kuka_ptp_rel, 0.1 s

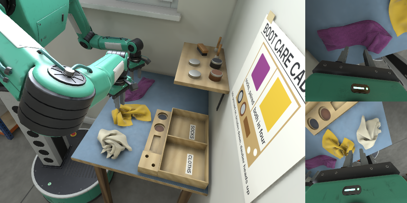R joints 77 38 -110 122 -114 73 120, 410 -135 195, 0 -1 -100, -50 -86 1, 22. L joints 2 24 -22 111 24 -101 -13, 433 233 86, 2 -3 -100, -67 -75 1, 48. Torso joints 840. Base. Camera 547 -704 731, 1 75 -66, 100 5 7

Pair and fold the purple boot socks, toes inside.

L: PTP_REL {A1 0.26, A2 0.18, A3 1.30, A4 -0.94, A5 0.34, A6 0.31, A7 0.72}
